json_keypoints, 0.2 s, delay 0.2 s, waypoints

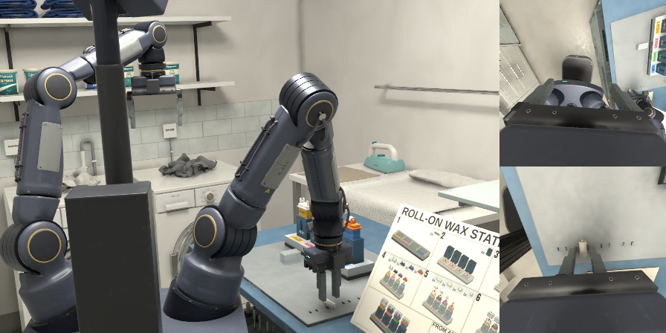R 137 -450 45, 0 0 -100, 35 -94 0, 28. L 373 -55 457, 0 0 -100, 0 -100 0, 110. Base. Camera -1096 -148 622, 98 -10 -20, -11 -99 -4
{"right": {"points": [136.8, -450.1, 165.4, 128.8, -427.8, 45.3, 145.5, -472.5, 45.4]}, "left": {"points": [373.5, -55.4, 577.2, 373.3, -120.2, 457.1, 373.3, 9.8, 457.3]}, "base": [0.0, 0.0, 0.000]}

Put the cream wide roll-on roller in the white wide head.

{"right": {"points": [137.2, -449.6, 157.4, 129.0, -427.8, 37.3, 145.3, -472.6, 37.5]}, "left": {"points": [372.9, -55.2, 576.4, 372.8, -120.0, 456.4, 372.8, 10.0, 456.5]}, "base": [0.2, 0.0, 0.000]}
